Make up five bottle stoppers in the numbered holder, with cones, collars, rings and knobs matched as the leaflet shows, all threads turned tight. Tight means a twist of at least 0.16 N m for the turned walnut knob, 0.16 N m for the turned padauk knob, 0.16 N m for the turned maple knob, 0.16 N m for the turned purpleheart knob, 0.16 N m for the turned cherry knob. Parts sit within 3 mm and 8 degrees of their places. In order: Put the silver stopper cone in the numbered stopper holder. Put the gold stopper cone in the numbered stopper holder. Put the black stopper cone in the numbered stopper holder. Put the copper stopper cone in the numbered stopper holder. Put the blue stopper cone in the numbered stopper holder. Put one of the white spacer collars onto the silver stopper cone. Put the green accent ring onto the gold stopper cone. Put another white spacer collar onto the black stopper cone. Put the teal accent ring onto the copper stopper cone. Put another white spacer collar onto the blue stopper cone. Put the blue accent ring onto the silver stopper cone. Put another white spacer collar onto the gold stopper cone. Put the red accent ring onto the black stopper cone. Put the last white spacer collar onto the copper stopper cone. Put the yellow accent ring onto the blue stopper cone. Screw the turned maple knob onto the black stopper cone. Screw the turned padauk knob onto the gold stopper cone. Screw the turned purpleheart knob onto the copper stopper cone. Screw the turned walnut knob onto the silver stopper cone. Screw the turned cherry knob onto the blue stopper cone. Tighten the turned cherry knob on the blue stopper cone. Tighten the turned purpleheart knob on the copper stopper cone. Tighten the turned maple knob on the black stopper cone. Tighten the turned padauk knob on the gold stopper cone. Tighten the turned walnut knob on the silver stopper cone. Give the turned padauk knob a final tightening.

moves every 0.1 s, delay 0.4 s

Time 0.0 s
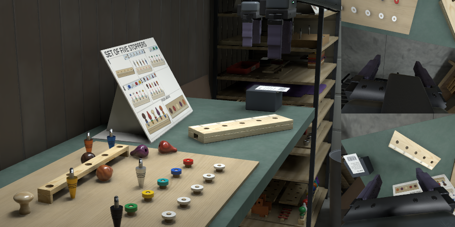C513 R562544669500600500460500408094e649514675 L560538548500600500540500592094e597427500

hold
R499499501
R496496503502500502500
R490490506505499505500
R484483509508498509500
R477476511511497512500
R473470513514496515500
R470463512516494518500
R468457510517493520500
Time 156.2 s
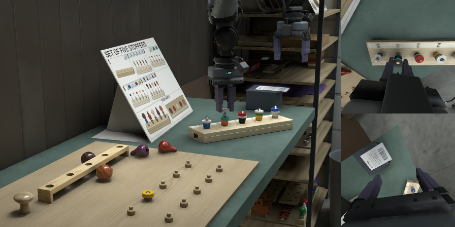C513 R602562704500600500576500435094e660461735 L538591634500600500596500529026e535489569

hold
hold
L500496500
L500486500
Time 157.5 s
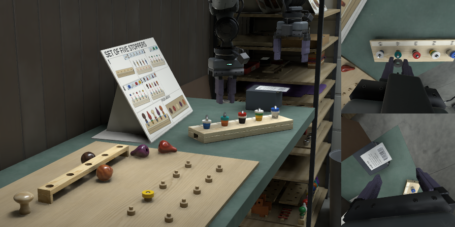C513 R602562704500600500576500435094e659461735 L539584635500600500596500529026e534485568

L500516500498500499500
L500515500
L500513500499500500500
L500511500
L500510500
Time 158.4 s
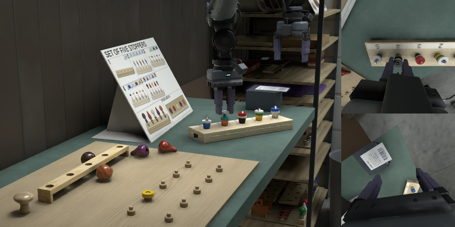C513 R602562704500600500576500435094e659461735 L538593635502600497596499529026e537490572

L500495500
L500486500
L500475500501500500500
L500472500502500501500e492482493
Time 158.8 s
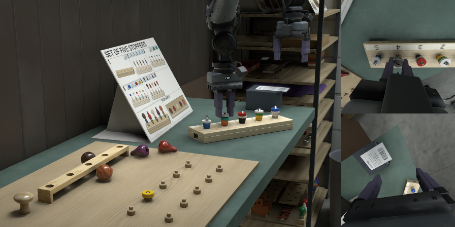C513 R601562704500600500576500435094e659461735 L538594635502600497596499529026e537491572

L499482500
L500494500501500501500
hold
hold
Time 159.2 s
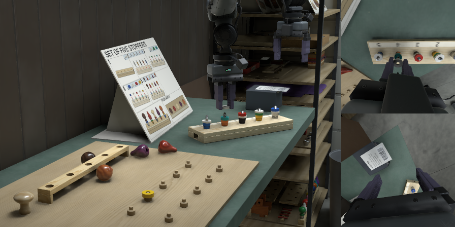C513 R602562704500600500576500435094e659461735 L538587635501600498596500529026e535488570

hold
L500508500499500499500
L501515500498500498500
L501517500498500498500
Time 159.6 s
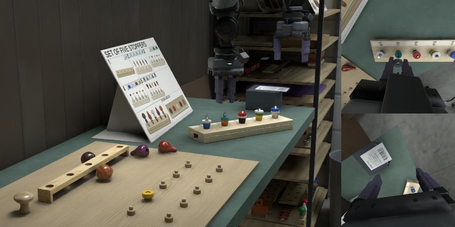C513 R602562704500600500576500435094e659461735 L538583635500600500596501529026e534485568

L500515500499500499500
L500513500
L501511500
L500510500
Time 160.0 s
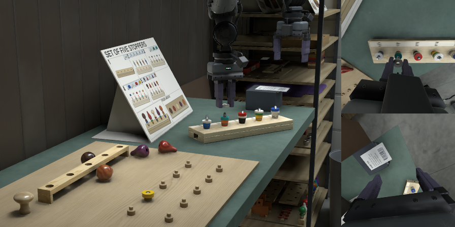C513 R602562704500600500576500435094e659461735 L538588635502600498596499529026e535487570

L500509500
L500505500
L500504500
hold
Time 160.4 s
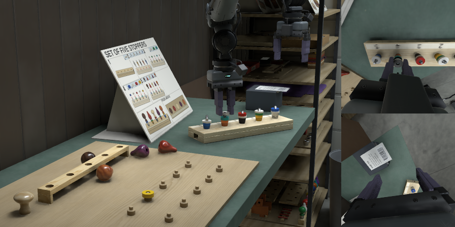C513 R602562704500600500576500435094e659461735 L539593635502600497596499529026e537490572

hold
L500496500
L500486500
L500474500
L500472500501500501500
L499482501502500501500
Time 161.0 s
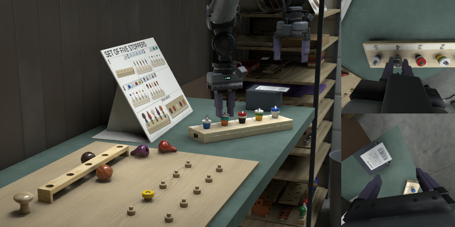C513 R601562704500600500576500435094e659461735 L538594635502600497596499529026e537491572

L500495500502500501500
hold
L500500500
hold
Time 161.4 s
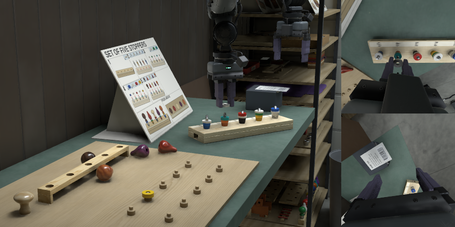C513 R601562704500600500576500435094e659461735 L538585635501600498596499529026e535486570

hold
L500507500498500499500
L500514500495500498500
L501516500495500498500
L501515500497500498500e506505512
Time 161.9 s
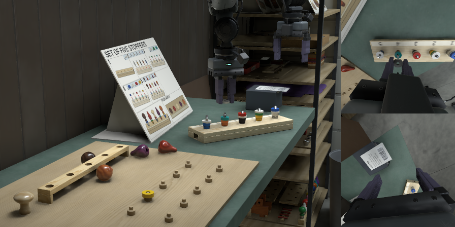C513 R602562704500600500576500435094e659461735 L538584635500600500596500529026e534486568

L500513499
L499510500
L500510500
L500509500
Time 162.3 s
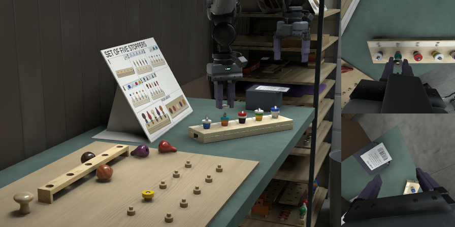C513 R602562704500600500576500435094e659461735 L538589635503600495596499529026e536488573

L500506500
hold
hold
L500501500499500500512
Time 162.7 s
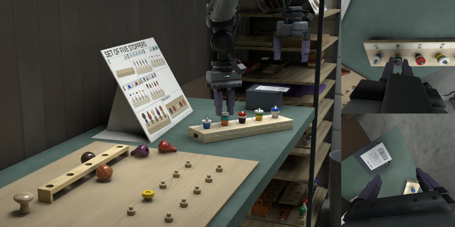C513 R601562704500600500576500435094e660461735 L538594635504600493596498529026e538490575

hold
hold
hold
hold
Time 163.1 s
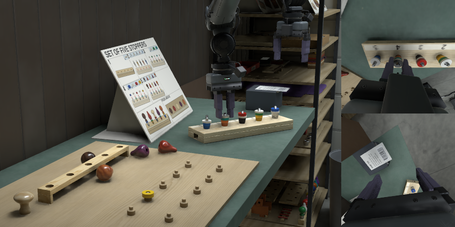C513 R601562704500600500576500435094e660461735 L538595635504600493596498529026e538491575

hold
hold
hold
L500490499
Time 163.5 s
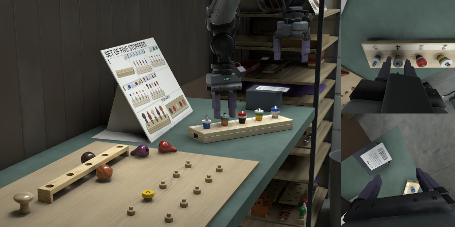C513 R602562704500600500576500435094e660461735 L538595635504600492596499529038e539491576

L499481496
L492482483501500500500
L487489467
L482496456
L481500453501500500500e487493455
L481502451e490493453
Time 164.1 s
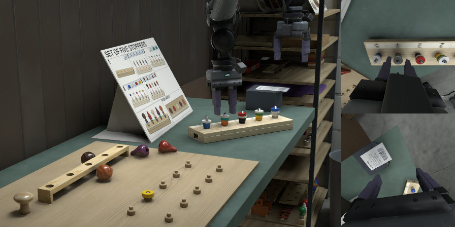C513 R602562704500600500576500435094e660461735 L538591634504600493596499529038e537489574

L480502450501500501500e493494452
L480502450e496495453
L480502450e499493454
L480502451e501492458
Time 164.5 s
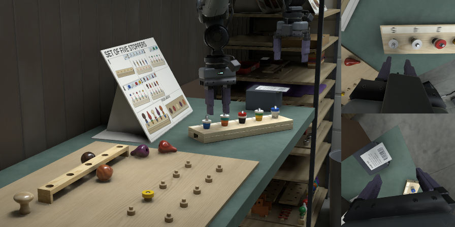C513 R602562704500600500576500435094e660461735 L531588617503600494596498529038e530486556

L481502451501500500500
L481502451
L480502450
L480502451501500501500
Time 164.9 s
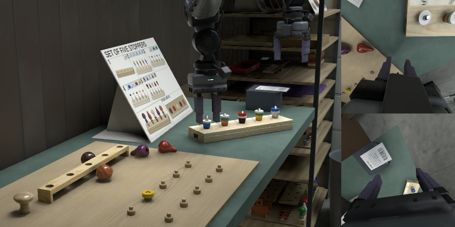C513 R602562704500600500576500435094e660461735 L522589594502600495596499529038e528483535

L480502451e511491465
L481502450
L480501451
L480502450501499500500
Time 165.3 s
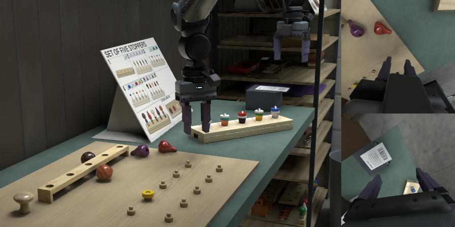C513 R602562704500600500576500435094e660461735 L513590572502600496596499529038e531481517

L480502450
L480502451501500501500
L481502451e508496485
L481502450
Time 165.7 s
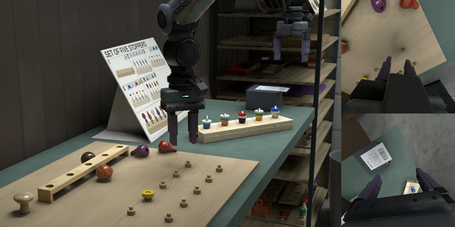C513 R601562704500600500576500435094e660461735 L504591551502600497596499529038e536478502

L480501452501500501500
L482503455
L485504462
L490508477
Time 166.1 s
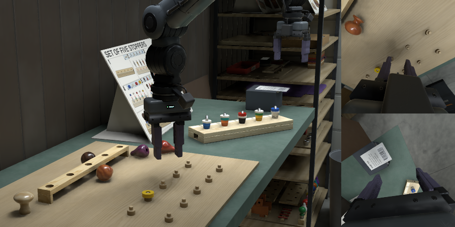C513 R602562704500600500576500435094e660461735 L495592528501600499596499529038e541477493

L495512489
L499509497
L500503499
hold
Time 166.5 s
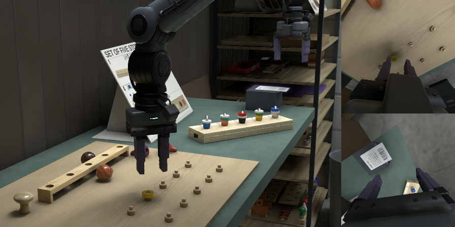C513 R602562704500600500576500435094e660461735 L487593509501600500596499529038e543478490

hold
L500508501
L499517501
L500519501
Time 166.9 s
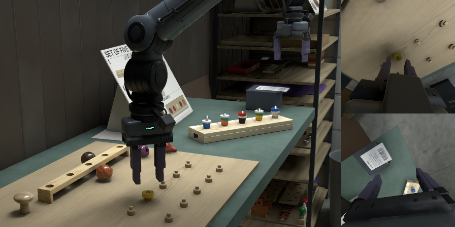C513 R602562704500600500576500435094e660461735 L486596506500600500596500529038e542480492

L500516500500500501500
L499509500
hold
hold
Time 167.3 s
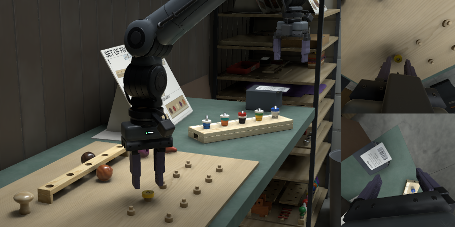C513 R601562704500600500576500435094e659461735 L486600506500600500596500529038e541482494

L500500499500500500462
hold
hold
hold
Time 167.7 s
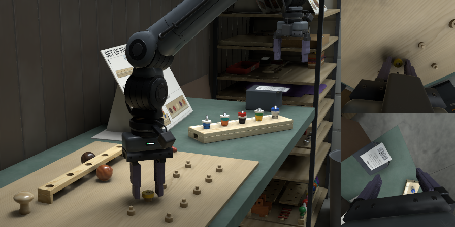C513 R602562704500600500576500435094e659461735 L486605506500600500596500529038e541485495

hold
hold
hold
hold
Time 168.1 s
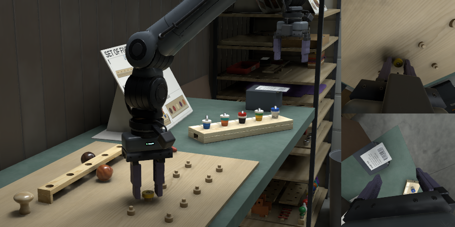C513 R602562704500600500576500435094e660461735 L486605506500600500596500529028e541485495

L500490501
L501480504
L504475514e503482491
L509476528e501483494
L513483541e499490499
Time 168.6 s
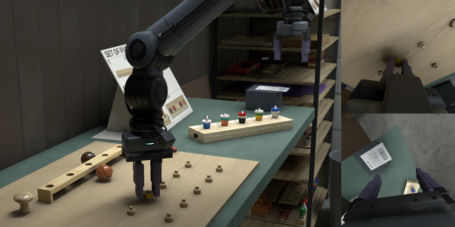C513 R602562704500600500576500435094e660461735 L486604506500600500596500529024e541485495

L516491548e496497505
L517494551e493498510
L516494552e491499514
L515494552e490500517
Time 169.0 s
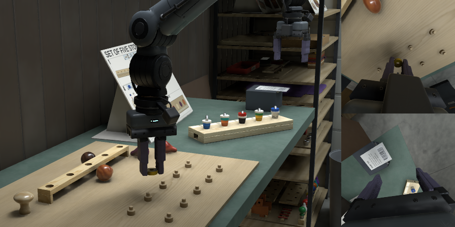C513 R601562704500600500576500435094e659461735 L489594515499600500596501529024e542478491

L516494552e488501521
L516494551e488501523
L516494551
L517494551
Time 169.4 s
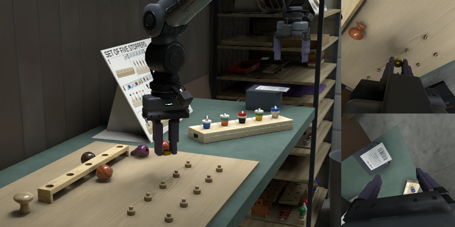C513 R602562704500600500576500435094e659461735 L496591537499600500596501529024e540477495

L516494551
L516494551e489502533
L516494551e490500535
L515494551e491501539
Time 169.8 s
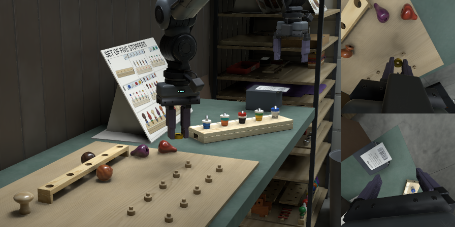C513 R601562704500600500576500435094e659461735 L503588560500600500596500529024e534478505

L515494552
L516494551
L517494551
L516494551
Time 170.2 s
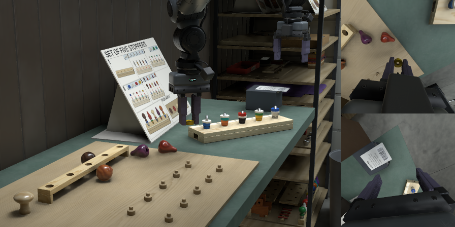C513 R602562704500600500576500435094e659461735 L511585583500600500596500529024e530479520

L515494551e503500545
L514494546e505500541
L513496540e506500537
L509503527
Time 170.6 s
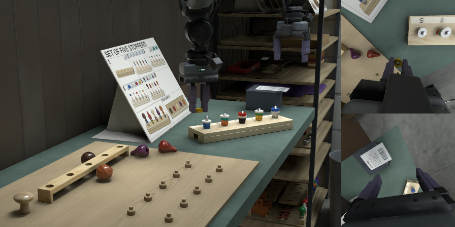C513 R601562704500600500576500435094e659461735 L518582606500600500596500529024e528481539

L504508514
L501506505501500500500
hold
L500500500
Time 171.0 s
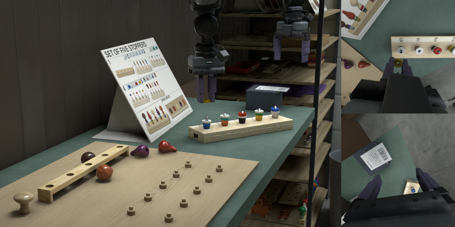C513 R602562704500600500576500435094e659461735 L524581626500600500596500529024e530481560

hold
L500502500
L500508499
L500515499
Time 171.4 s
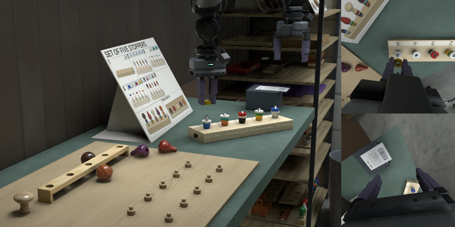C513 R601562704500600500576500435094e660461735 L524583627500600501596500529024e531482561

L500517500
L500516500499500500500
L500514500
L500512500
L500511499
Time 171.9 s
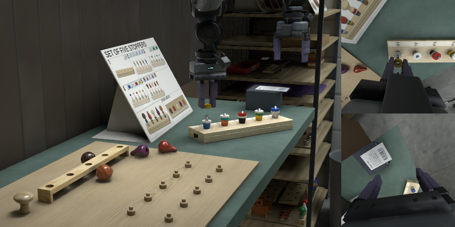C513 R602562704500600500576500435094e660461735 L524587627500600501596500529024e532486562

L500510500
L500506500
hold
hold
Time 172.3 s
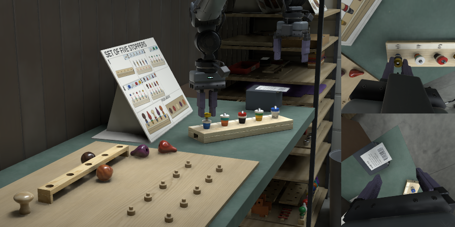C513 R602562704500600500576500435094e660461735 L524593627500600500596500529024e533488564

L501501500500500500512
hold
hold
hold
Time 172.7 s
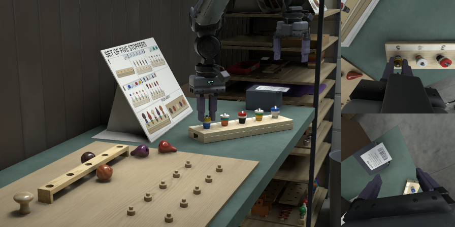C513 R601562704500600500576500435094e660461735 L524595627500600500596500529024e533490564

hold
hold
hold
hold
L500493500
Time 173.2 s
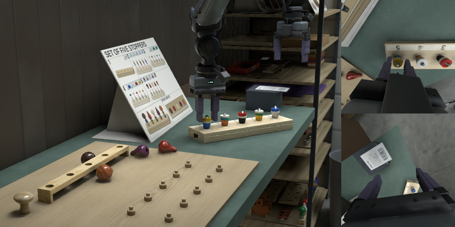C513 R602562704500600500576500435094e660461735 L525596627500600500596500529036e533490564

L500486500
L499481500
L499479500
L500482500
L500487500
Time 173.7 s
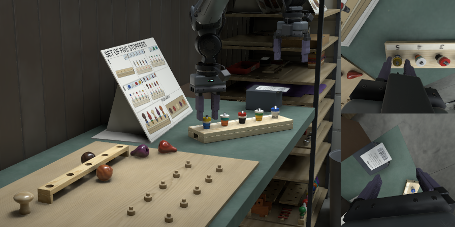C513 R602562704500600500576500435094e660461735 L525593627500600500596500529036e533489564

L500493500e499494499
Le499494502
hold
hold
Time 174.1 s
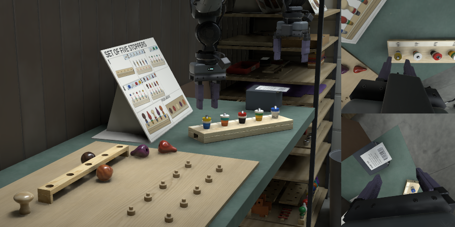C513 R601562704500600500576500435094e660461735 L525585627500600500596500529036e532485562

B501501499
L500500500 B503507492
B508520480
B514533466
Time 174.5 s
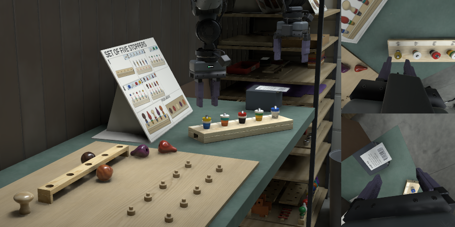C513 R602562704500600500576500435094e660461735 L525584627500600500596500529036e531483562

B519544456
B522550449
B524552446
B523550448
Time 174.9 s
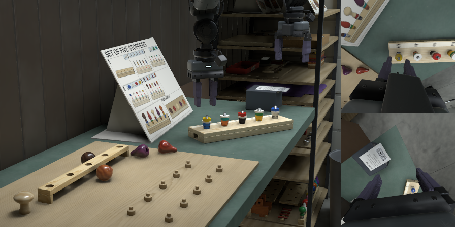C513 R602562702500600500573500431094e661461732 L522584628500600500597500525036e527483562

B520544454
B515534464
B509522476
B504509490
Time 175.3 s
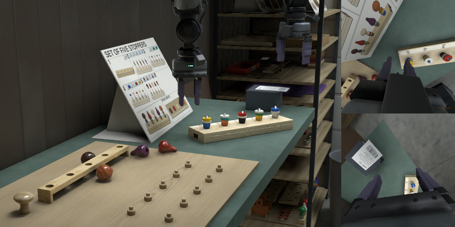C513 R601562692500600500561500421094e664461714 L510584632500600500600500510036e506483566

hold
hold
hold
hold
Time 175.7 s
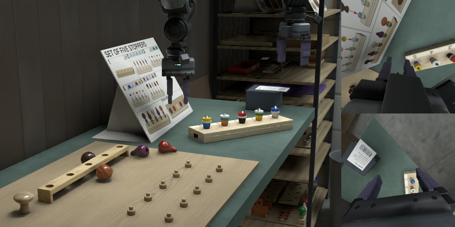C513 R599562687500600500553500415094e664461700 L503584636500600500600500500036e491483571

hold
hold
L500490499
L498482496
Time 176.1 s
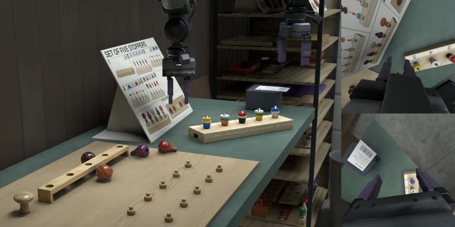C513 R600562687500600500553500415094e664461700 L504584636500600500600500500036e491483572

L490483483
L483490468500500500518
L478497458
L476502454e482495456
L476504453e485495455
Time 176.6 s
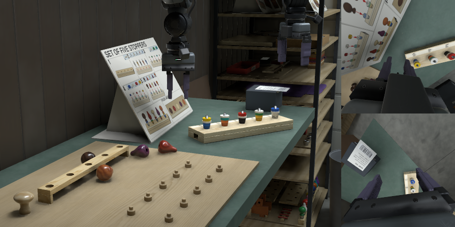C513 R600562687500600500553500415094e664461700 L503579634500600500600500500036e490481570

L475504453e488496454
L474504452e491496454
L475504453
L475505452
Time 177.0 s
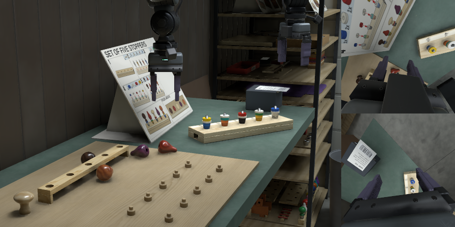C513 R600562687500600500553500415094e665461700 L493578616499600500600501500054e481478553

L475505453
L475504453
L475504453e504493460
L475504452
